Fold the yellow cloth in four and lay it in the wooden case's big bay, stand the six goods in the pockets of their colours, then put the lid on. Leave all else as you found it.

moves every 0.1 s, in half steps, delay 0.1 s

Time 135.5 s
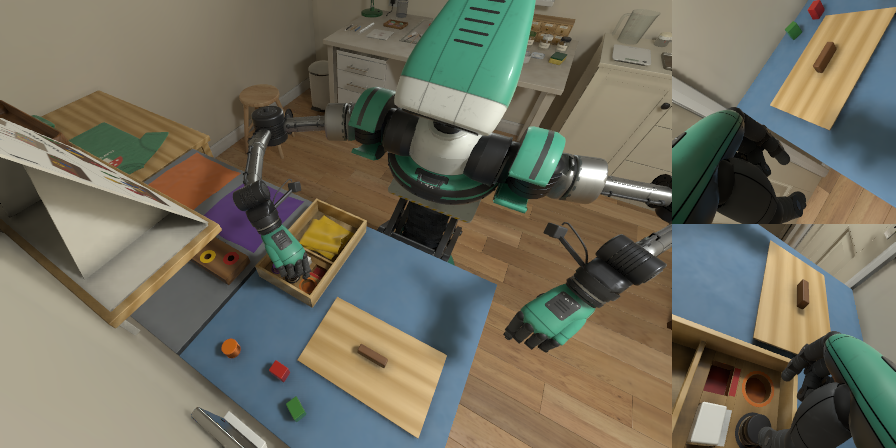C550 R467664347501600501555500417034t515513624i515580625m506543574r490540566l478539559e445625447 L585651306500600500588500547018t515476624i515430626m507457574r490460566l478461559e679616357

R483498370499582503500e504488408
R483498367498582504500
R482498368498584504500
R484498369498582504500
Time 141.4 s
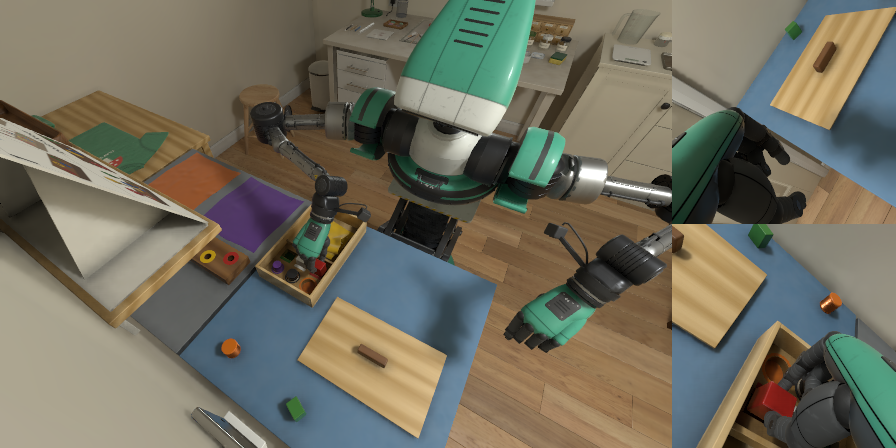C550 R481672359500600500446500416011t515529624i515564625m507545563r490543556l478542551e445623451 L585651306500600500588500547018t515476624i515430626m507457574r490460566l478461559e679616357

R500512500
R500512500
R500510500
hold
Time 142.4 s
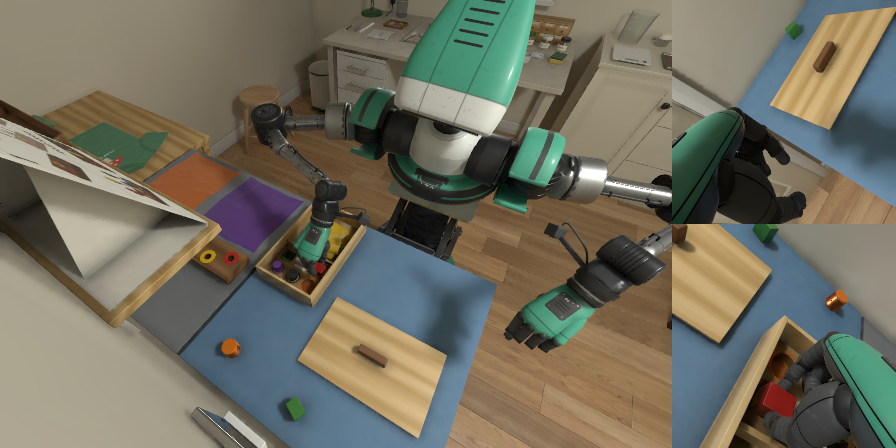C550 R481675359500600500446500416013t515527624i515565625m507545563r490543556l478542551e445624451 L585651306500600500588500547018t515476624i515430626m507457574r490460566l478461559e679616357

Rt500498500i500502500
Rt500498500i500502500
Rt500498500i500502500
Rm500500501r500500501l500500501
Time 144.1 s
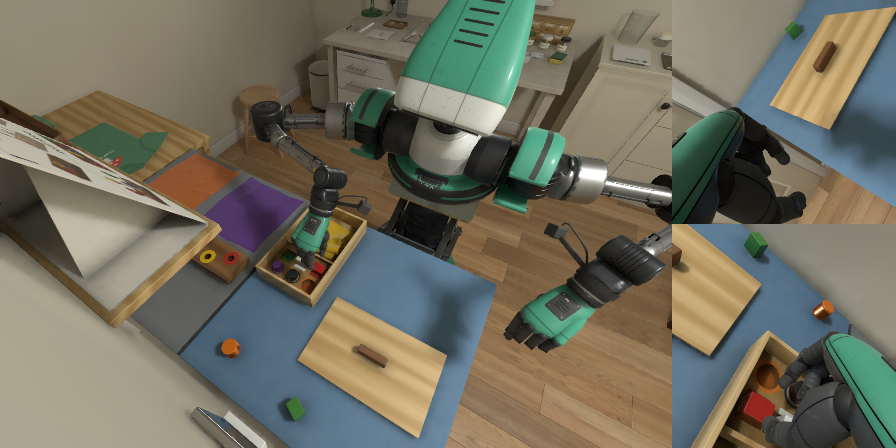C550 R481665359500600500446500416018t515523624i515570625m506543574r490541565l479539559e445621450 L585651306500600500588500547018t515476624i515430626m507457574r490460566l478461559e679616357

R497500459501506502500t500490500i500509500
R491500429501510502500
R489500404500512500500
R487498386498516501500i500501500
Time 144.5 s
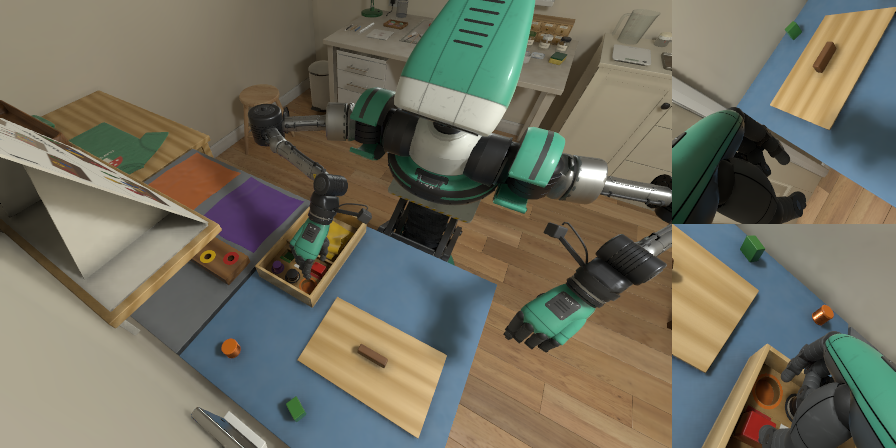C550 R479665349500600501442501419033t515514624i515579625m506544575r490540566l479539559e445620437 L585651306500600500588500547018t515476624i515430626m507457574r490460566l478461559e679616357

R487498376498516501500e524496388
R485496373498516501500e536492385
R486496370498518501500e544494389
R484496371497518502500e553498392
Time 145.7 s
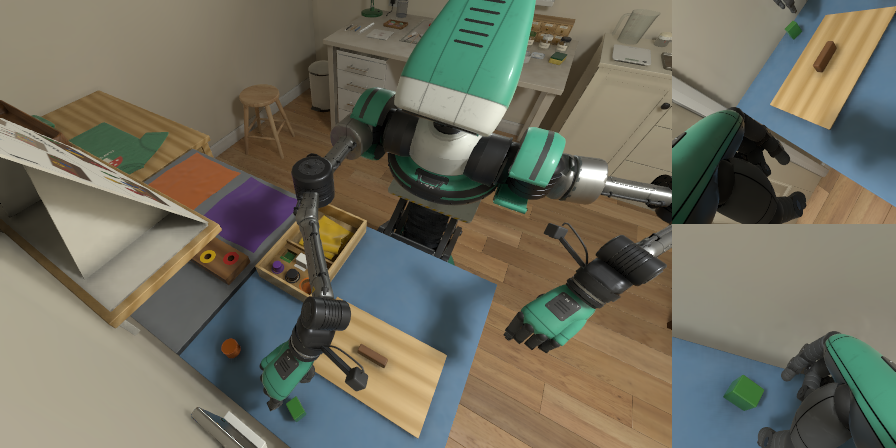C550 R472664280502600501419502441034t515513624i515580625m506544575r490540566l479539559e488619379 L585652306500600500588500547018t515476624i515430626m507457574r490460566l478461559e679616357

R495498489
hold
hold
hold
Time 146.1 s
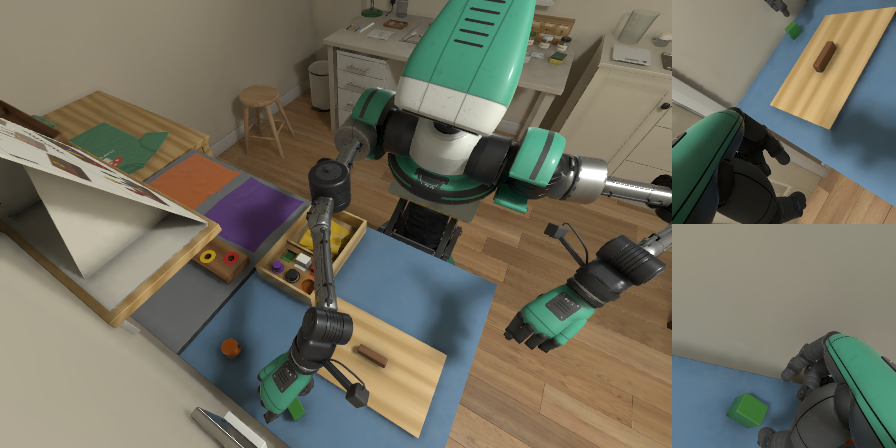C550 R471664277500600500419500442034t515513624i515580625m506544575r490540566l479539559e491619377 L585651306500600500588500547018t515476624i515430626m507457574r490460566l478461559e679616357

R502516499500502500500t500505500i500496500
R503534498t500510500i500490500
R503550498499502498500t500512500i500488500
R502554499499504498500t500511500i500488500
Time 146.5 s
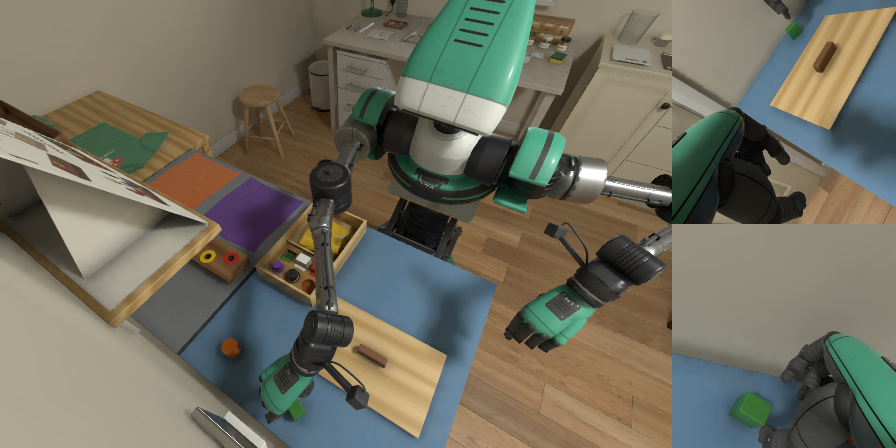C550 R472668277500600500418500443024t515519624i515573625m506544575r490540566l479539559e492622377 L585651306500600500588500547018t515476624i515430626m507457574r490460566l478461559e679616357

R502548499500502500500t500509500i500490500
R502534499t500508500i500495500
R500518500t500503500i500496500
Ri501495498
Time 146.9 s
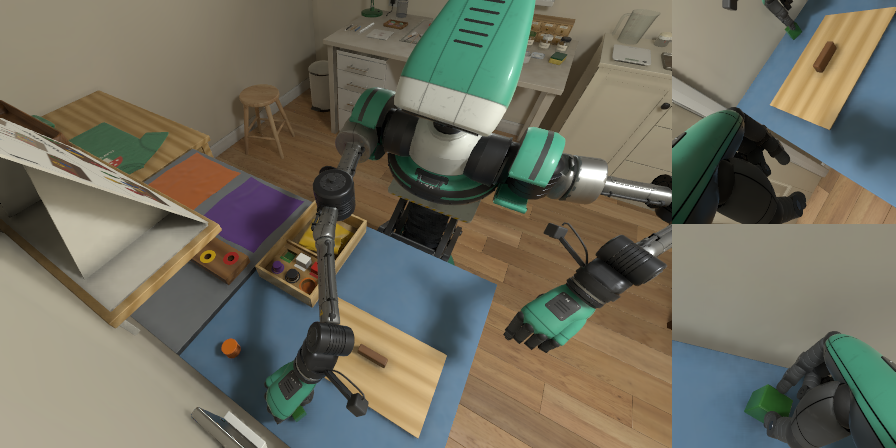C550 R472676277500600500417500444011t515528625i515565626m506544575r490540566l479539559e494625376 L585651306500600500588500547018t515476624i515430626m507457574r490460566l478461559e679616357

Rt501506498i502489497m500500497r500500498l500500498
Rt501508498i502488497r500500497
Rt501512497i502488497m500500497l500500497
Rt501513497i502487497m500500497r500500497
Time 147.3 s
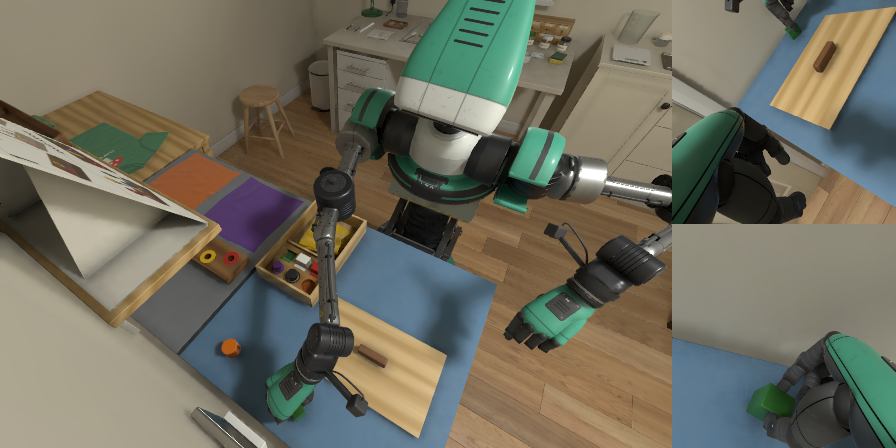C550 R472677277500600500417500444012t515527625i515563625m507544572r490540563l479539558e494626376 L585651306500600500588500547018t515476624i515430626m507457574r490460566l478461559e679616357

Rt501514496i502486496m500500497r500500497l501500498
Rt501515496i502485496m500500497l501501498
Rt501516496i502484495m500500497r500501497l500501498
R501490502t502517495i503483494m500500497l500500498
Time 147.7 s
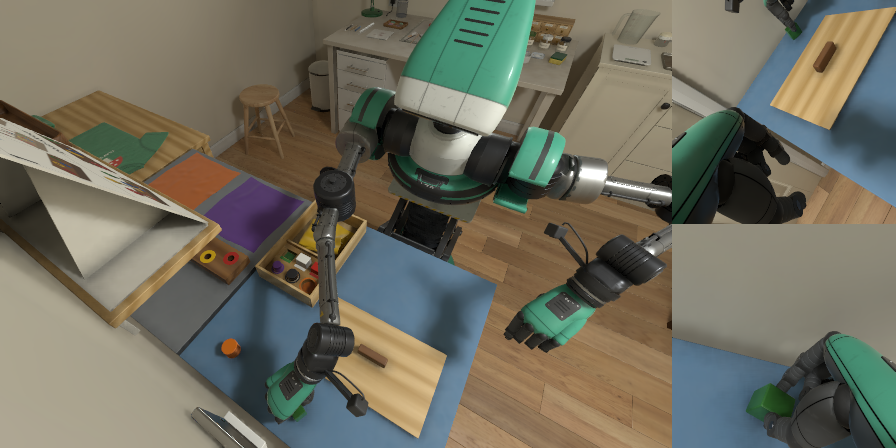C550 R472677277500600500417500444011t515528624i515563626m507544568r490540560l479540555e494626376 L585651306500600500588500547018t515476624i515430626m507457574r490460566l478461559e679616357

R501470502t502519495i503482494m500500497r500501498l500500498
R498438504
R498408508m500500497r500501498l500501498e481452508
R497410524500498500500
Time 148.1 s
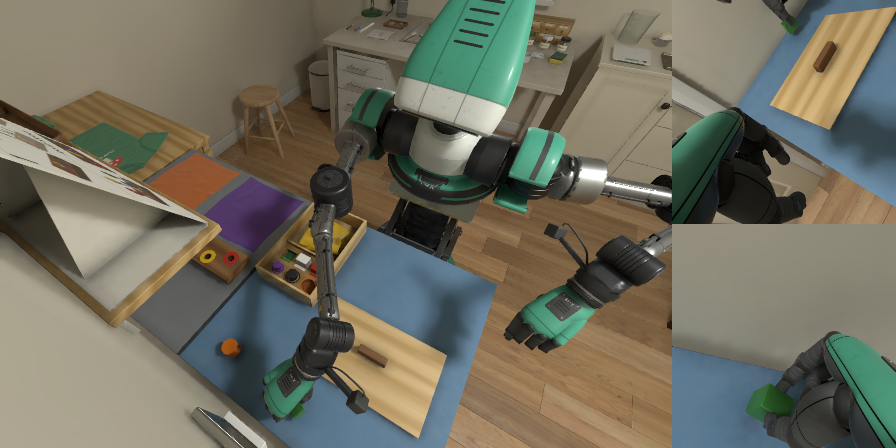C550 R472667277500600500418500443011t515528625i516563626m507544565r490541558l479541552e491620377 L585651306500600500588500547018t515476624i515430626m507457574r490460566l478461559e679616357

R493442548500494500500
R489474567502492499500t502518495m500501499r499501499l500501499
R487488578502492499500
R486492598502490496500
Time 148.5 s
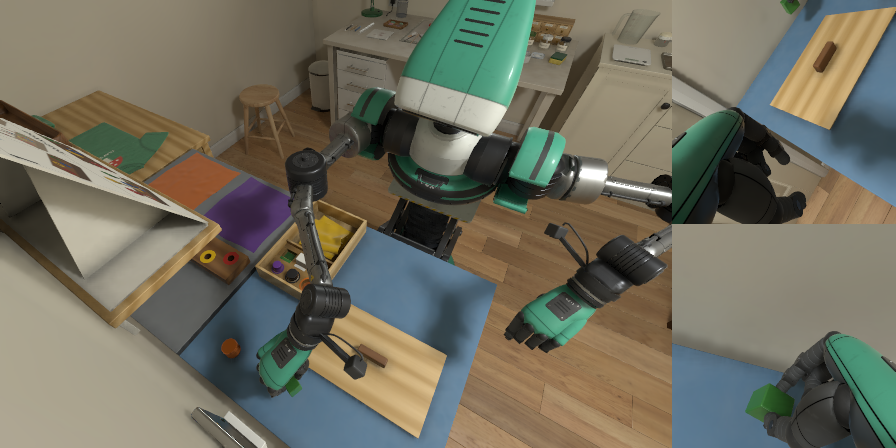C550 R470658289499600499420499440011t515528625i516563626m507545563r490542556l478542551e473617388 L585651306500600500588500547018t515476624i515430626m507457574r490460566l478461559e679616357

R484498621502486496500e396498608
R482500635503484498500
R482500639502484499500
R481500638501484497500
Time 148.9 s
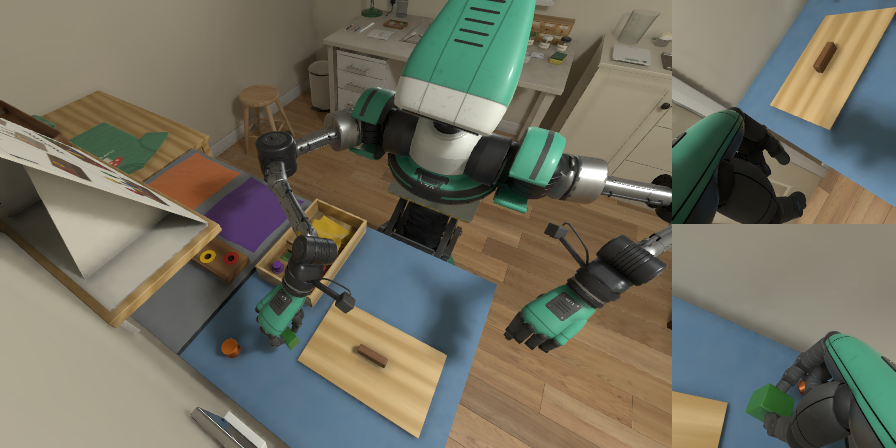C550 R467657314499600499427499432011t515528625i516563626m507545563r490542556l478542551e454617411 L585651306500600500588500547018t515476624i515430626m507457574r490460566l478461559e679616357

R481502638502484496500
R483502636503484498500e462502638
R483500636503484498500
R481498638503482498500
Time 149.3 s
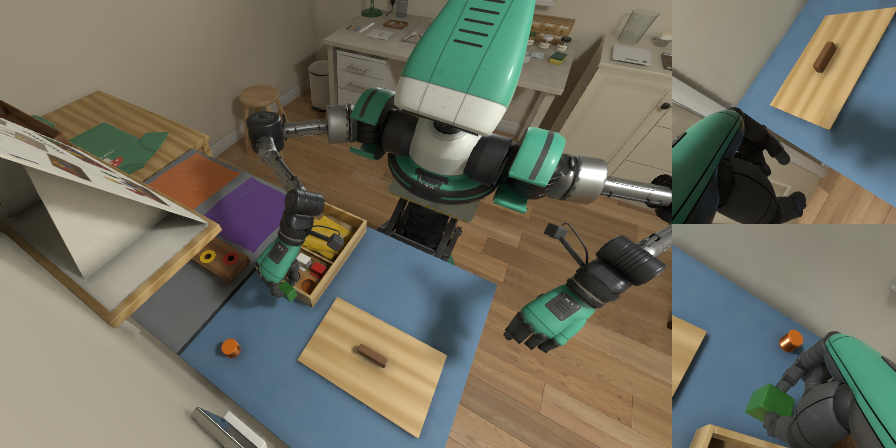C550 R463657342500600499435499424011t515528625i516563626m507545563r490542556l478542551e445618439 L585652306500600500588500547018t515476624i515430626m507457574r490460566l478461559e679617357

R480498636503484498500
R482506632502484499500t503517495i502483494
R485514618502486499500
R489536582502490499500
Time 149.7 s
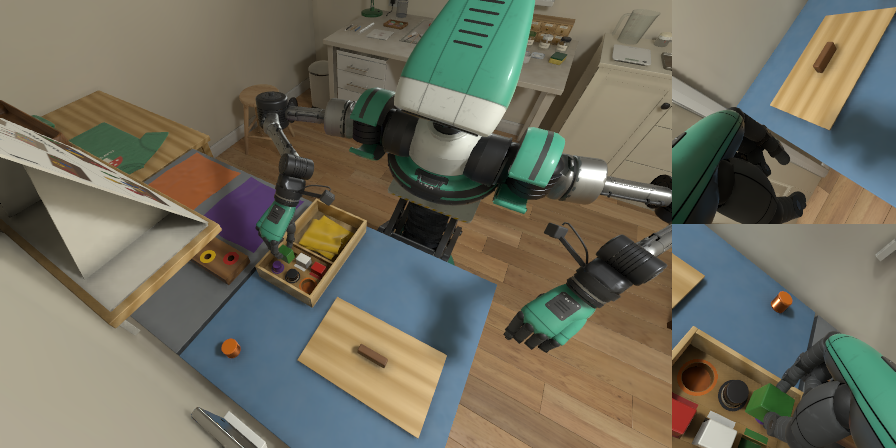C550 R459659368500600499443499418012t516527625i515563626m507545563r490542556l478542551e449620470 L585651306500600500588500547018t515476624i515430626m507457574r490460566l478461559e679616357

R494554542502494499500
R498560516t502519494
R499548506
R501526502
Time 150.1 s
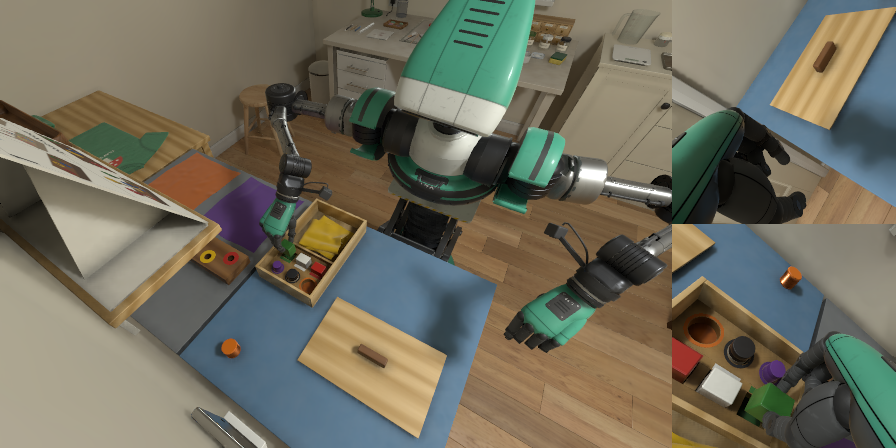C550 R459669373500600500445500416011t516528625i515563626m507545563r490542556l478542551e452621477 L585652306500600500588500547018t515476624i515430626m507457574r490460566l478461559e679616357

hold
R500500500
Rt501518495i503482494
hold
R500500500500498500500
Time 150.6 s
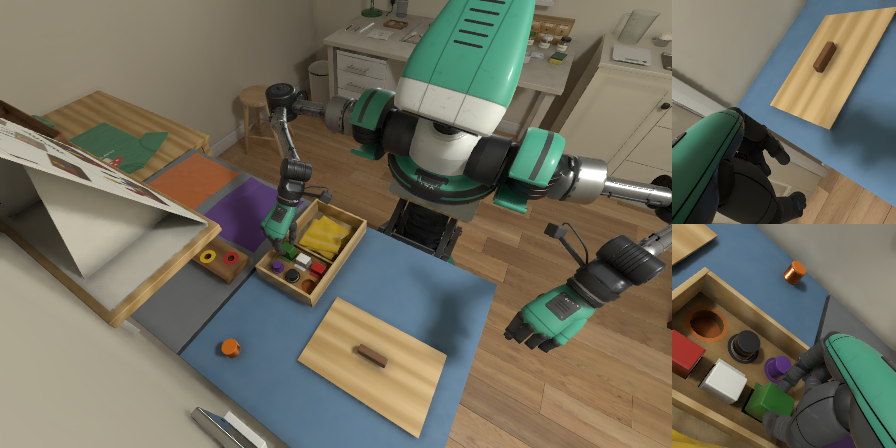C550 R459670373500600500445500416011t516528625i515563626m507545563r490542556l478542551e452621477 L585651306500600500588500547018t515476624i515430626m507457574r490460566l478461559e679616357

R499500498498494501500
R499504498498492501500
R497508499
R500510500
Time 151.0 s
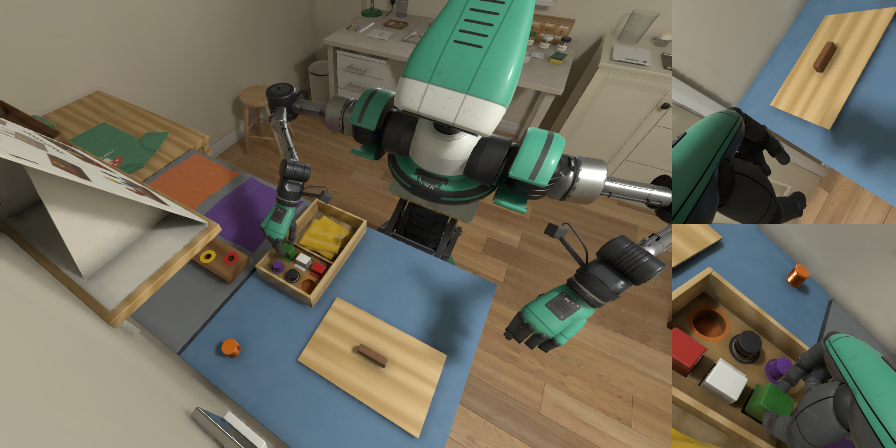C550 R458671373500600500449499414011t516528625i515563626m507545563r490542556l478542551e452622478 L585651306500600500588500547018t515476624i515430626m507457574r490460566l478461559e679616357

R500512500
R500512500
R500512500
R500508500
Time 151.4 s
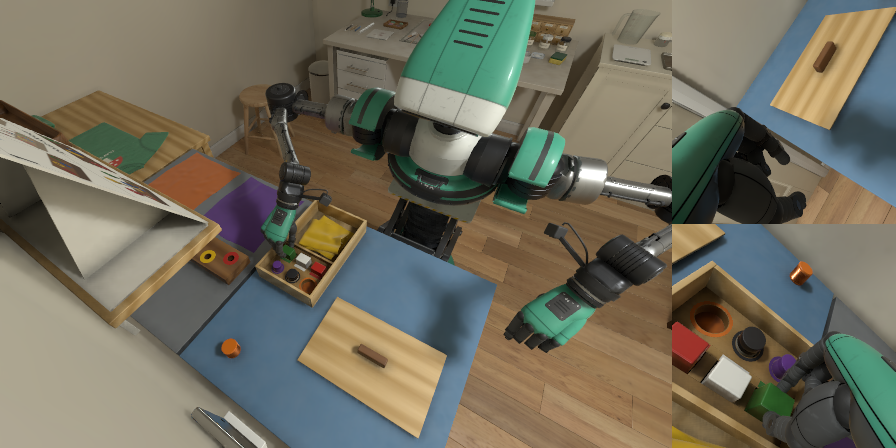C550 R458674373500600500449499414011t516528625i515563626m507545563r490542556l478542551e452622478 L585651306500600500588500547018t515476624i515430626m507457574r490460566l478461559e679616357

R500504500t500518495
hold
hold
Rt500514496i502486496
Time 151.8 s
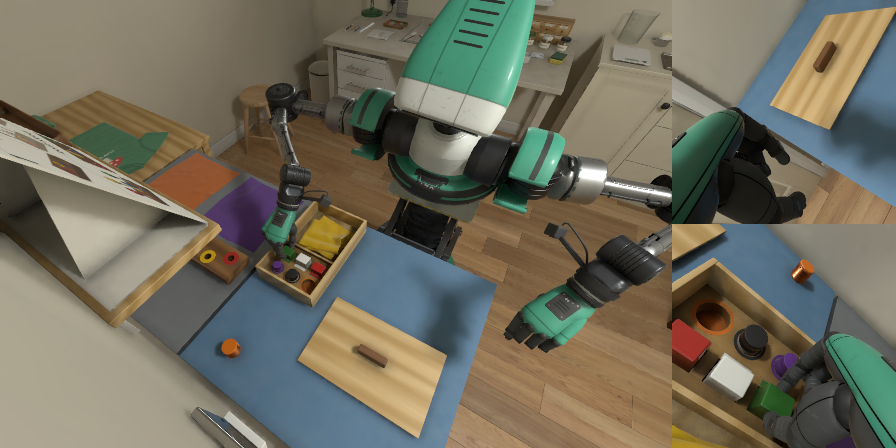C550 R458674373500600500449499414011t516528625i515563626m507545563r490542556l478542551e452622478 L585651306500600500588500547018t515476624i515430626m507457574r490460566l478461559e679616357

Rt500505499i501495499
Rt500499500i500501500
Rt500499500i500501500
Rt500498500i500502500
Rt500498500i500502500
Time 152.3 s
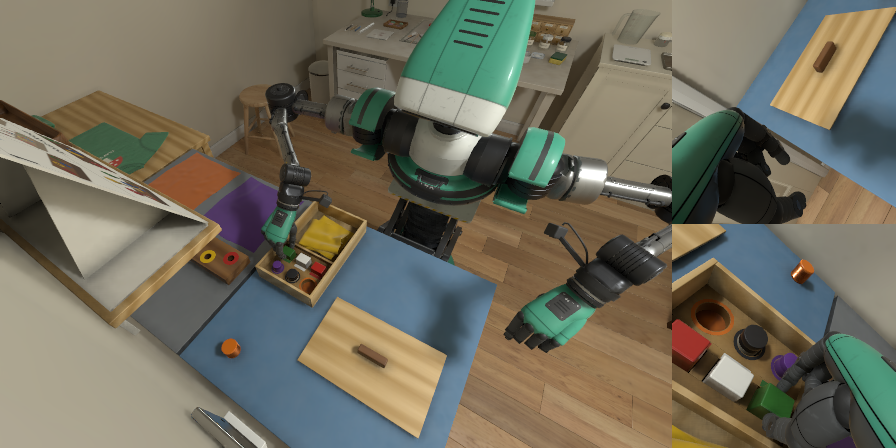C550 R458674373500600499449499414014t516526625i515565626m507545563r490542556l478542551e452622478 L585651306500600500588500547018t515476624i515430626m507457574r490460566l478461559e679616357

Rt500495500i500506500m500500502r500499501l500499501
Rt500497500r500497503l500500503
Rt500499500i500503500m500498507r500498506l500499504
Rm500498508l501497504
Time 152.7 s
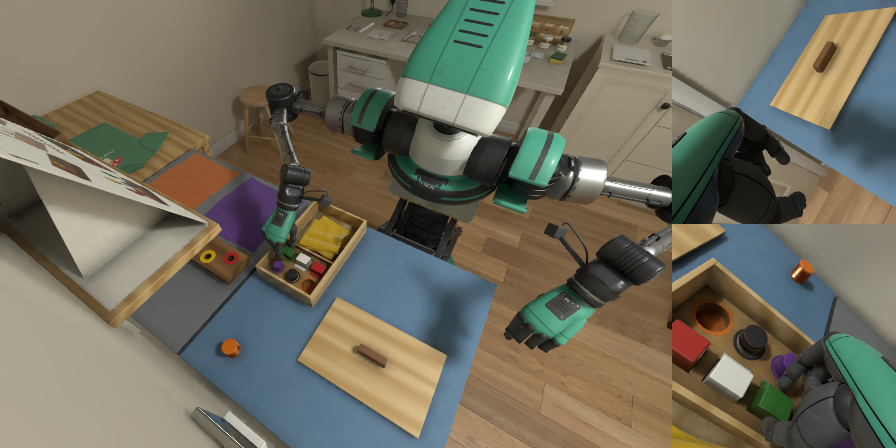C550 R458674373500600499449499414021t516522625i515571626m507545564r490540558l478541553e452622478 L585651306500600500588500547018t515476624i515430626m507457574r490460566l478461559e679616357

R501498502m499499507l501498505
R500486500i500499499m499500505r500500502
R500472500m500500502r500500502
R500456500m500501502r500500502l500500502
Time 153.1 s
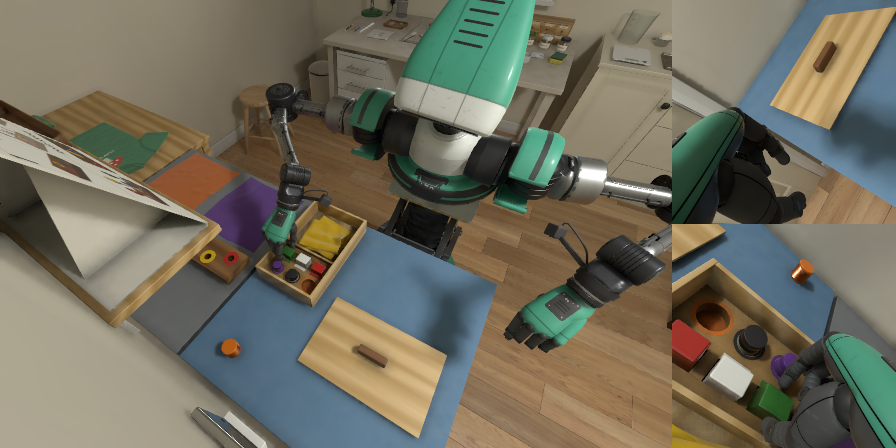C550 R458673373500600499449499414019t516522625i515570625m506543573r490540563l478539558e452622478 L585651306500600500588500547018t515476624i515430626m507457574r490460566l478461559e679616357

R500450500r500500502
R500464500r500500502
R500484500l501500500
hold
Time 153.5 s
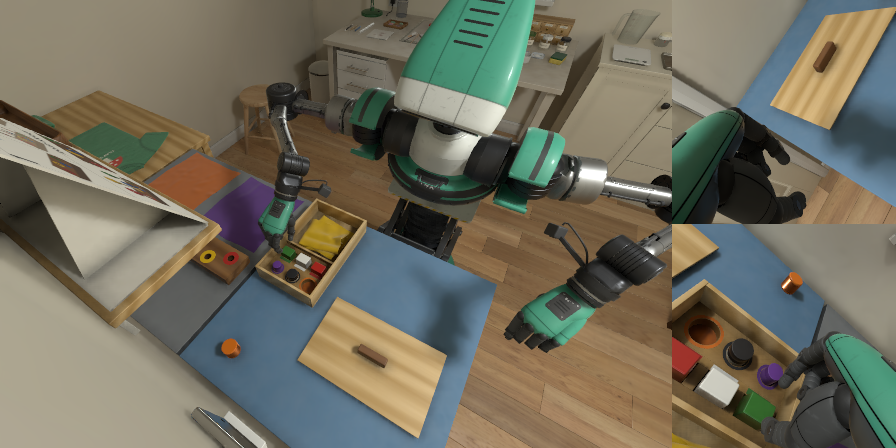C550 R458665373500600499449499414020t516523625i515570625m506544574r490540565l478539560e452621478 L585651306500600500588500547018t515476624i515430626m507457574r490460566l478461559e679616357

hold
hold
R498500479500506500500t500495499i500506500
R496500455500514500500t500489499i500512500
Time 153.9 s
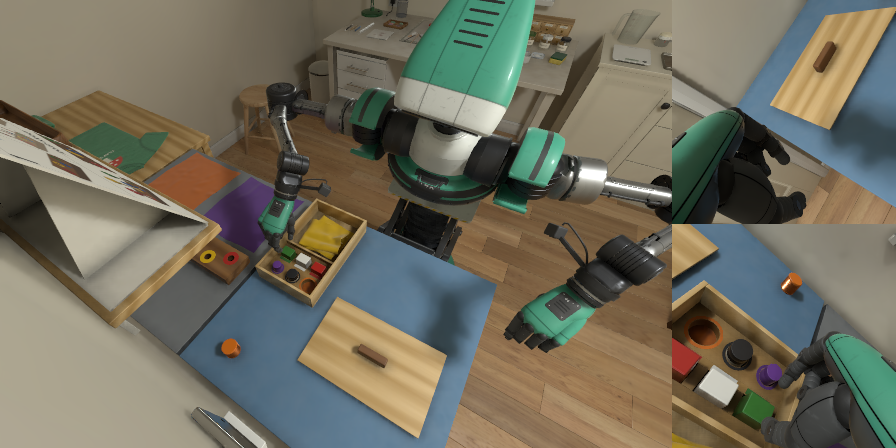C550 R458665372500600499447499415021t516522625i515571625m506544574r490540566l479539560e452621476 L585651306500600500588500547018t515476624i515430626m507457574r490460566l478461559e679616357

R496500421502524499500t500487500i500514500e463498397
R493498396503532501500
R486496377501540502500
R479498372499544503500
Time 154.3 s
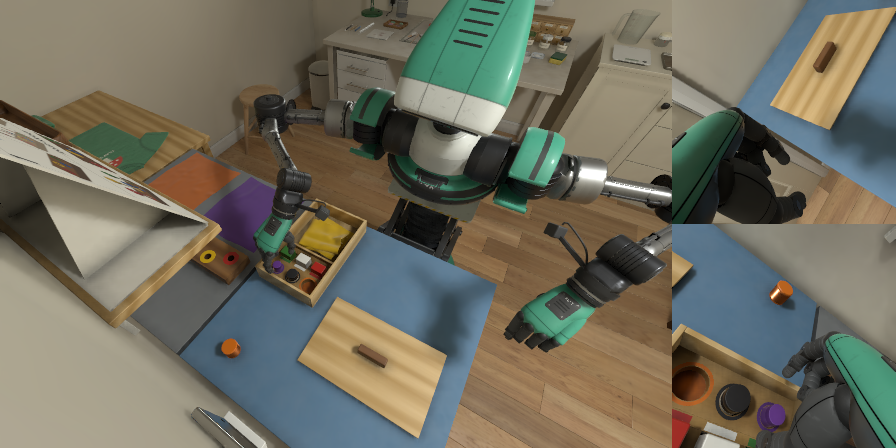C550 R456664353501600501431501428040t515509625i515585625m506544575r490540566l479539560e445621451 L585651306500600500588500547018t515476624i515430626m507457574r490460566l478461559e679616357

R465498372499544503500e507496349
R451496376499544503500e521494359
R434496383498546501500e531494374
R423498392497544502500e541498381
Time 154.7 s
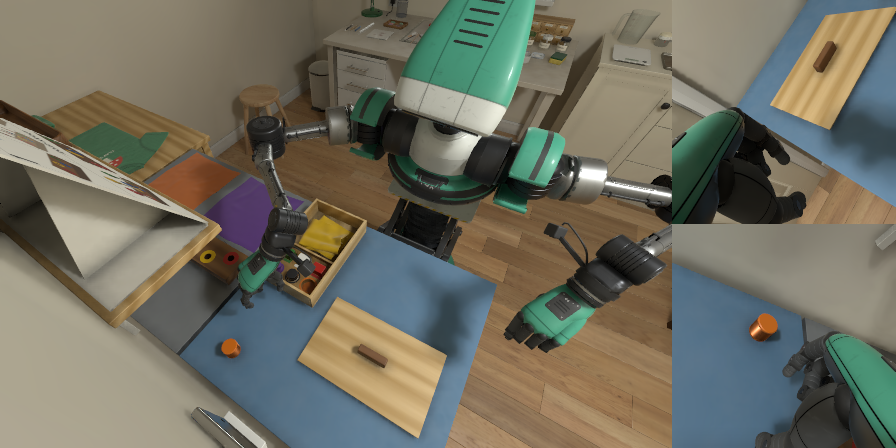C550 R447664328501600501412502452041t515509625i515585625m506544575r490540566l479539560e449620422 L585652306500600500588500547018t515476624i515430626m507457574r490460566l478461559e679617357

R418496406498540504500e549496393
R422494420498536504500e554496401
R441496441498528504500
R462498461498518504500
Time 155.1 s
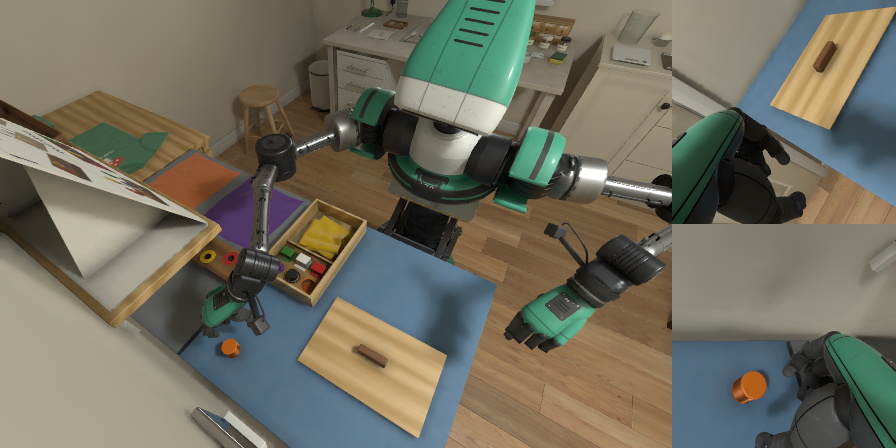C550 R433664311501600501403502476041t515509625i515585625m506544575r490540566l479539560e459619402 L585652306500600500588500547018t515476624i515430626m507457574r490460566l478461559e679616357

R479498480
R489498495
hold
hold
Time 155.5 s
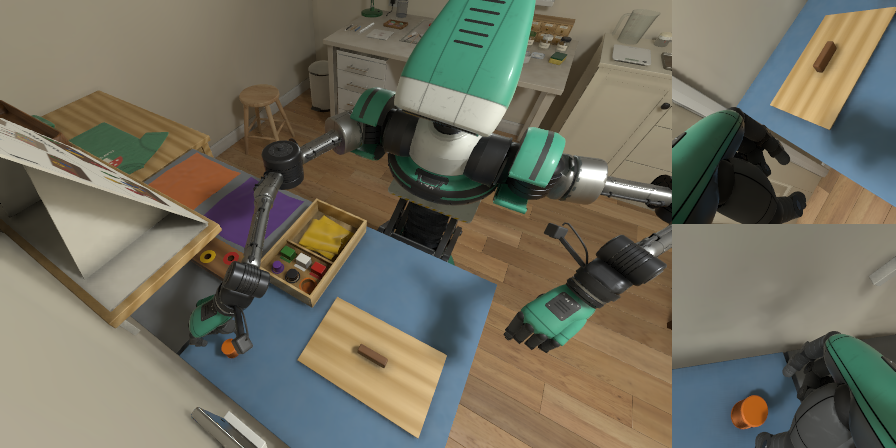C550 R430664308500600500402500479041t515509625i515585625m506544575r490540566l479539560e462619399 L585651306500600500588500547018t515476624i515430626m507457574r490460566l478461559e679616357

hold
R500518500t500506500i500493500
R503536501t500511500i500488500
R503552501t500512500i500488500
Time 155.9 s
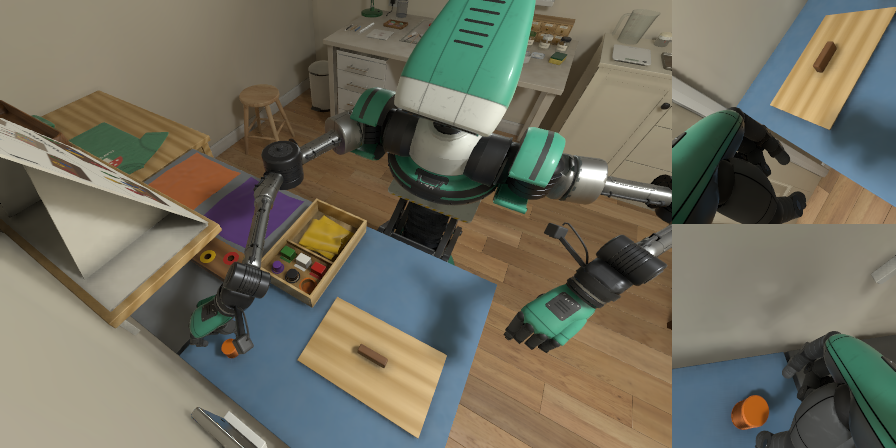C550 R430667308500600500402500479033t515514625i515579625m506544575r490540566l479539560e462621399 L585651306500600500588500547018t515476624i515430626m507457574r490460566l478461559e679616357

R502554499t500510500i500488500
R501548502t500509500i500496500
R501534502t500502500i500496500
R501518502i499500500
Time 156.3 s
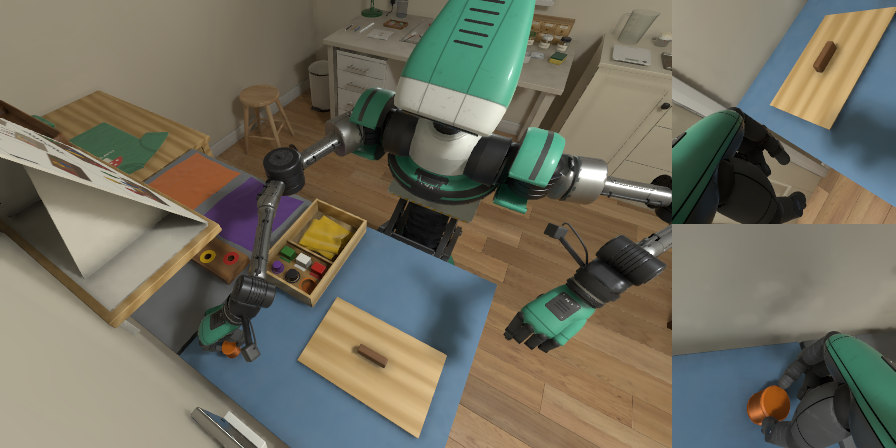C550 R431676308500600500402500479019t515523625i515571625m506544574r490540566l479539560e462625399 L585651306500600500588500547018t515476624i515430626m507457574r490460566l478461559e679616357

Rt500505499i500492499m500500499
Rt500510498i501490498m500500497r500500497l500500498
Rt501512497i502488497
Rt501513497i502488497m500500497r500500497l501500497
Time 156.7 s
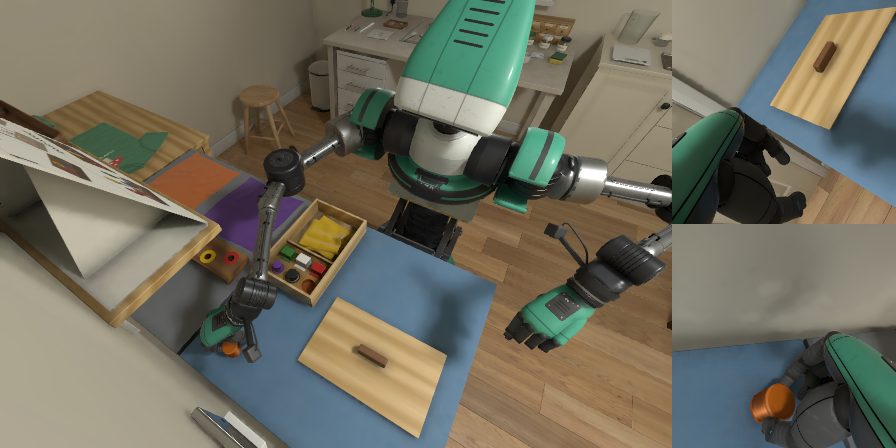C550 R431677308500600500402500479018t515523624i515569625m506544572r490540564l479539558e462626399 L585651306500600500588500547018t515476624i515430626m507457574r490460566l478461559e679616357

Rt501514497i502487497m500500497r500500497
Rt501515497i501486497m500500497l501501498
Rt501516496i501485496m500500497r500500497l500500498
Rt502517496i502483496m500500497l500500498
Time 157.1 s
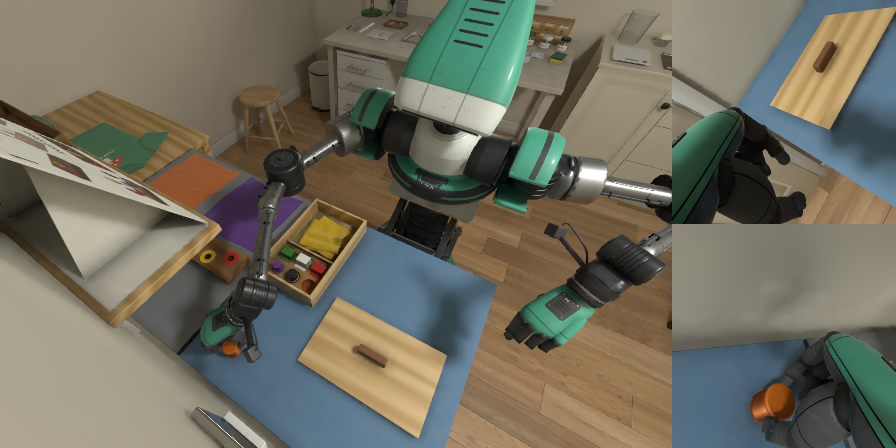C550 R431677308500600500402500479018t515524624i515569625m506544568r490540561l479540555e462626399 L585651306500600500588500547018t515476624i515430626m507457574r490460566l478461559e679616357

R498488501t502518495i503482495m500500497r500501497l500500498
R498468501
R501438502m500500497r500501498l500501498e497468502
R505410504500496500500e493454507
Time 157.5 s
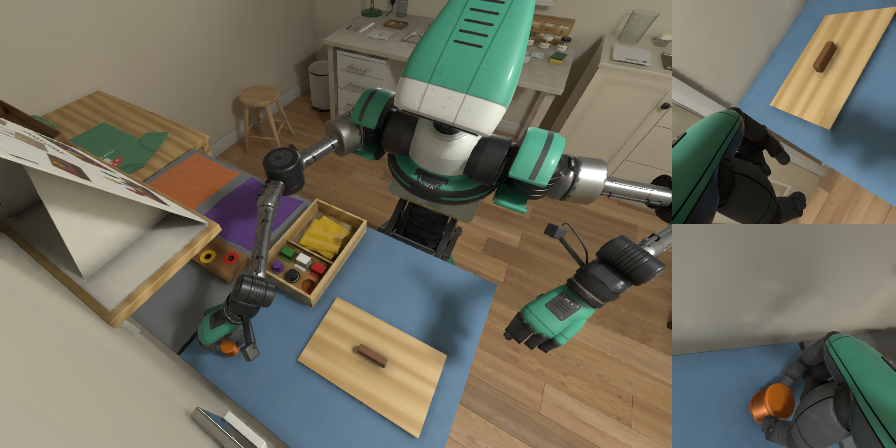C550 R430672308500600500402500479017t516524624i515569625m506544565r490541558l479540553e461623399 L585652306500600500588500547018t515476624i515430626m507457574r490460566l478461559e679616357

R522408519502478499500
R547436541501452497500t501517496m500501499r500501499l500501499
R564466560501432497500
R576486574501420497500
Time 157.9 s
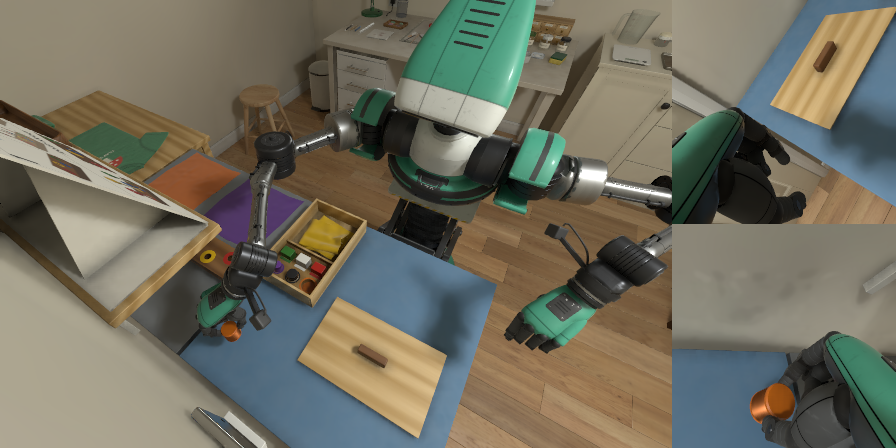C550 R438658315500600500412500452018t516524624i515569625m506545563r490541557l478541552e453618412 L585651306500600500588500547018t515476624i515430626m507457574r490460566l478461559e679617357

R584496579501414497500r499501499e456508621
R587502579501410497500e467508616
R587500579501410497500e479506605
R585502580502410496500e488510597
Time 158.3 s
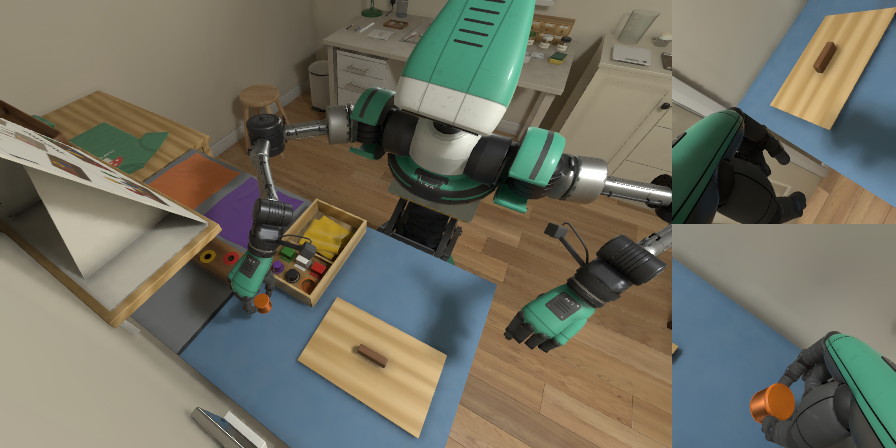C550 R455657331499600500455499411018t516524624i515569625m506545563r490542556l478541551e446620435 L585652306500600500588500547018t515476624i515430626m507457574r490460566l478461559e679617357

R583500577501410497500e494506585
R580510574501414497500
R569522564501428497500
R544540540501454497500
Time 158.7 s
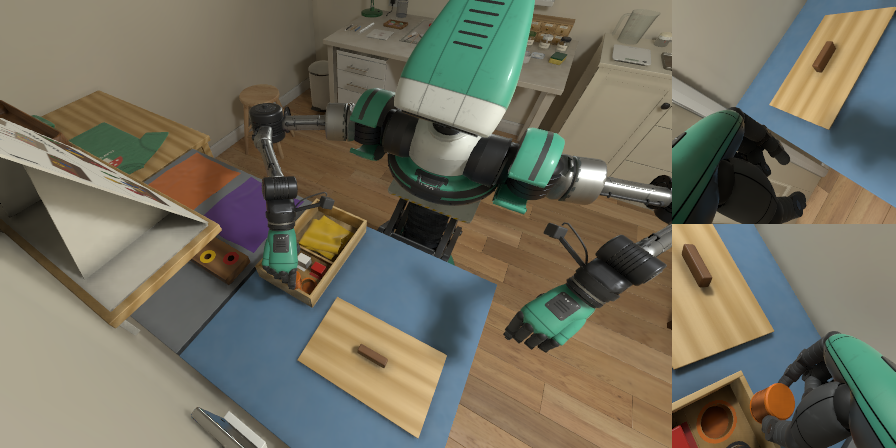C550 R471659346499600500511500401018t516524624i515569625m506545563r489542556l478541551e445621450 L585651306500600500588500547018t515476624i515430626m507457574r490460566l478461559e679617357

R522558519501478497500
R508558504
R501544502501498497500
R498522501
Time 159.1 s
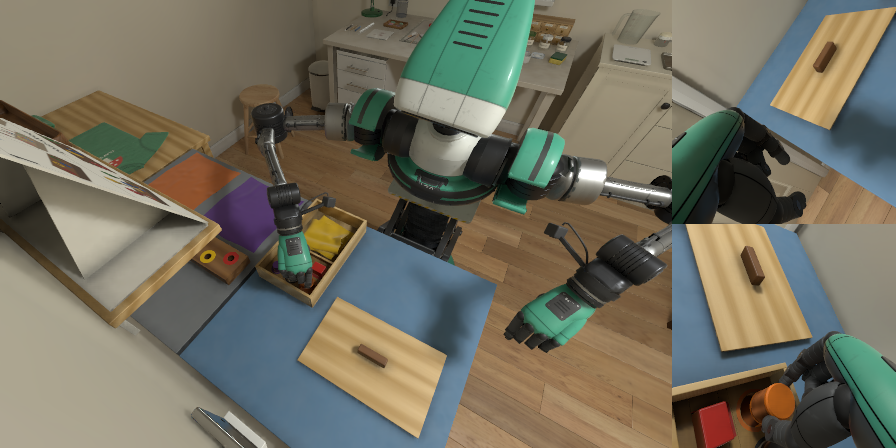C550 R474669348500600500521500402018t516524624i515569625m506545563r489542556l478541551e445624452 L585651306500600500588500547018t515476624i515430626m507457574r490460566l478461559e679617357

hold
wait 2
R500500500
R503502501
R503504501
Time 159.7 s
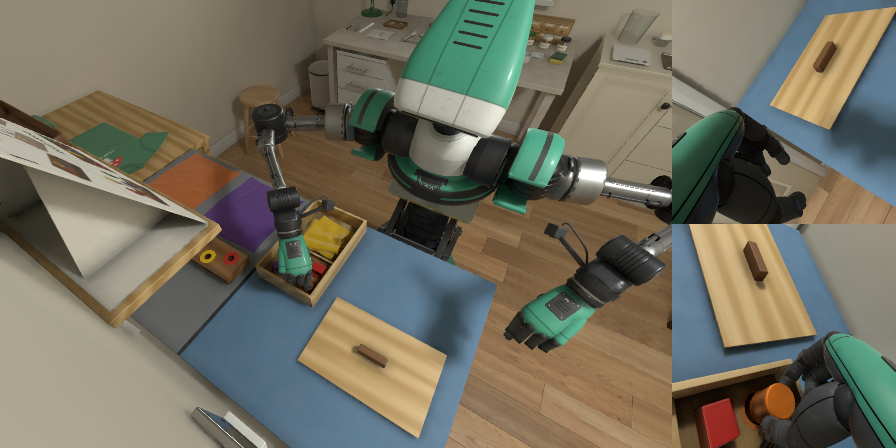C550 R474671348501600500521500402018t516524624i515569625m506545563r489542556l478541551e445625452 L585651306500600500588500547018t515476624i515430626m507457574r490460566l478461559e679617357

R503508501
R503510501
R501512502
R500512500t500517496r500501500
